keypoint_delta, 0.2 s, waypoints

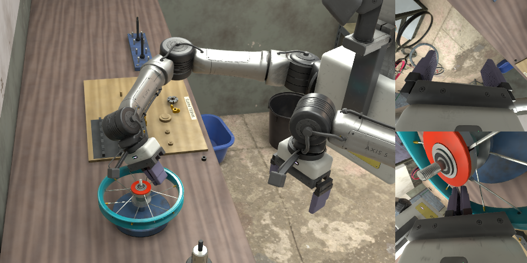R -60 894 998, 56 79 -25, -71 61 36, 3. L 230 690 748, 0 100 0, -64 0 77, 94. Base. Camera 1830, 3 60 80, 100 -5 0

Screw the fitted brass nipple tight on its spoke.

R524485486452538527455524529 L500500500 B500500500
